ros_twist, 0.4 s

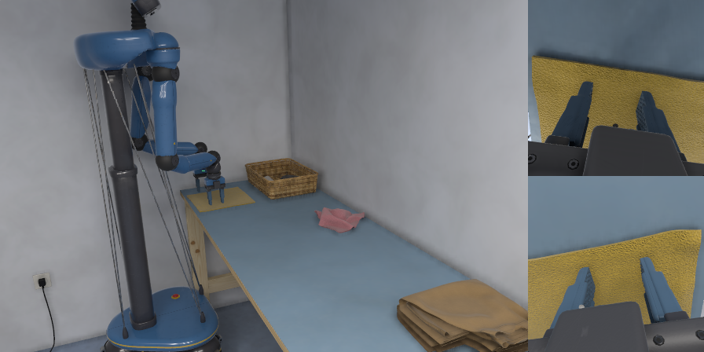R 300 -64 36, 0 0 -100, -100 4 0, 52. L 309 179 35, 0 0 -100, 100 -4 0, 50. Base. Camera -343 -2194 788, 38 88 -28, 91 -41 -5

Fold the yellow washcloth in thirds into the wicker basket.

right_twist: {linear: {x: 0.003, y: 0.000, z: -0.040}, angular: {x: 0.01, y: 0.01, z: 0.00}}
right_gripper: {position: 0.053}
left_twist: {linear: {x: 0.004, y: -0.001, z: -0.040}, angular: {x: 0.00, y: 0.01, z: 0.00}}
left_gripper: {position: 0.053}
cmd_vel: {linear: {x: 0.000, y: 0.000}, angular: {z: 0.000}}
